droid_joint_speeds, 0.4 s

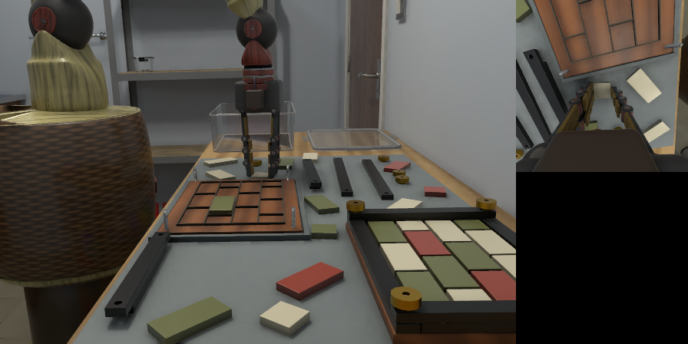R joints 28 10 37 111 0 21 91, 411 -200 38, 0 0 -100, -88 48 -1, 35. Torso joints 255. Camera 140 -1132 268, 26 93 -24, 96 -28 -3

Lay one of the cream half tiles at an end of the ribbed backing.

[0.14, -0.24, -0.11, 0.14, 0.01, 0.20, -0.31, 0.83, 0.000]
